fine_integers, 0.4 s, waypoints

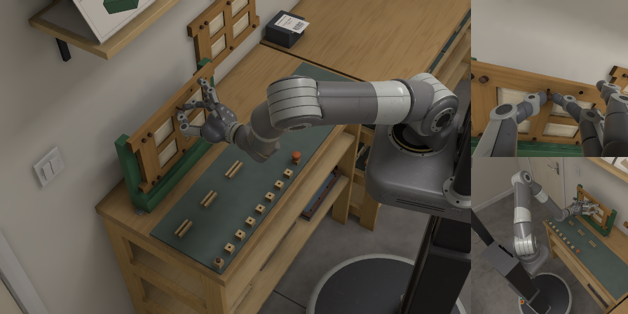R 709 -26 266, 93 -35 -13, -32 -93 19, 7, tips 0 -17 175, 30 95 176, 0 14 177, -30 95 176. Base. Camera 113 1133 1505, 24 -62 -75, -95 -31 -5
70858,-2589,26590,21153,-1738,17947,748,0,-1718,17499,3034,9525,17571,0,1360,17741,-3034,9518,17594,0,0,0

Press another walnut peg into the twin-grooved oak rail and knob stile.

71614,-2799,26594,21157,-1721,17942,0,0,-754,17108,3034,9489,17587,0,-236,17048,-3034,9481,17610,2,1,0
